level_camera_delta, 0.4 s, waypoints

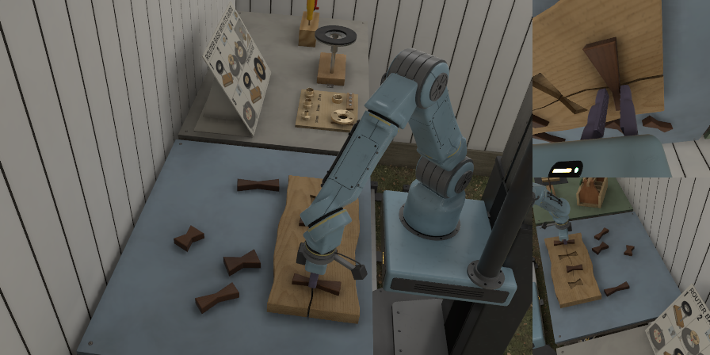R 127 914 752, -4 100 1, -26 0 -97, 18. Camera 970, 2 64 77, 100 -3 0

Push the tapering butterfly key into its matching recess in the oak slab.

R506497511499500495500
